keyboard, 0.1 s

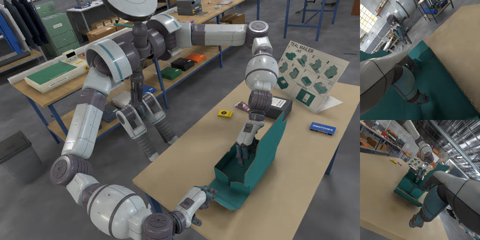R -34 767 481, 38 88 30, 57 -48 67, 70, tips 22 -4 154, 22 118 155, 9 54 93. L 172 793 721, 8 98 -16, 65 7 75, 54, tips 21 -7 153, 21 -109 155, 9 -54 93. Base. Camera 1673, -10 60 80, 99 17 0

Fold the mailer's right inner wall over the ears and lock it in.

R> w1 x3 thumb 0 2 1 index 0 -2 1 L> a3 r4 s9 k1 j1 z3 thumb 0 -1 0
